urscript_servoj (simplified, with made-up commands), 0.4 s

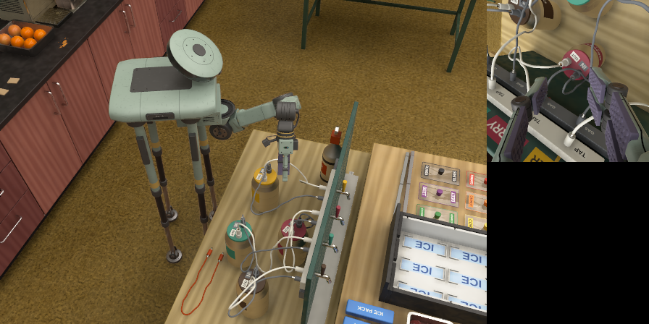R joints 15 120 58 72 69 99 80, 468 -499 440, -5 -45 -89, 2 89 -45, 50. Torso joints 543. Base. Camera 315 -1662 1822, 0 67 -75, 100 -5 -4
servoj([0.2543, 2.0963, 1.0180, 1.2516, 1.1990, 1.7345, 1.3973])
rq_move(148)
set_torso([0.543])
set_base([0.000, 0.000, 0.0000])

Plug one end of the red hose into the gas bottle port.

servoj([0.2539, 2.0973, 1.0175, 1.2531, 1.1992, 1.7342, 1.3968])
set_base([-0.074, 0.042, 0.0000])
